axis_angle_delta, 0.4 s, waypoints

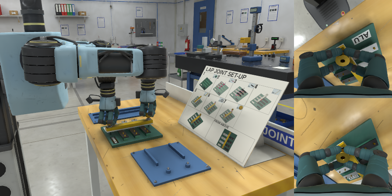R 455 41 56, 0 0 -100, -56 -83 0, 3, tips 19 -10 107, 19 9 107, -19 8 107, -19 -9 107. L 280 40 50, -1 0 -100, 52 86 0, 1, tips 19 9 107, 19 -9 107, -19 -9 107, -19 8 107. Base. Camera 81 -839 425, 37 89 -28, 92 -39 -2

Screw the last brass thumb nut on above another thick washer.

right position: 0.0 0.0 -0.4; rotation: 0.00 0.01 -1.00 7.0; gripper: 0.0; thumb: 0.0 0.1 -0.1; index: 0.0 -0.3 -0.2; middle: 0.0 -0.2 -0.1; ring: 0.0 0.3 -0.2
left position: 0.0 0.1 -0.1; rotation: -0.25 0.90 -0.35 0.1; gripper: 0.0; thumb: 0.0 -0.2 -0.1; index: 0.0 0.4 -0.2; middle: 0.0 0.4 -0.3; ring: 0.0 -0.3 -0.3
base: 0.0 0.0 0.0
